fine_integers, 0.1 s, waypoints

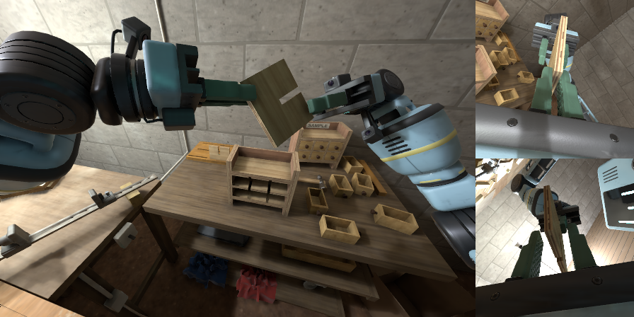R 474 -124 1242, -45 89 -3, -75 -36 55, 32. L 447 -17 1271, 35 -93 -12, -75 -36 55, 8. Base. Head -1 35. Camera 203 -2 1327, 82 -2 -57, -2 -100 0
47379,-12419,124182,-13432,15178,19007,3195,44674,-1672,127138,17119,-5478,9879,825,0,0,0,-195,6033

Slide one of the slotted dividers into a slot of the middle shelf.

47625,-12869,124172,-13482,15166,18983,3194,44570,-1744,127253,17096,-5480,9886,0,25,-2,3,-146,6033
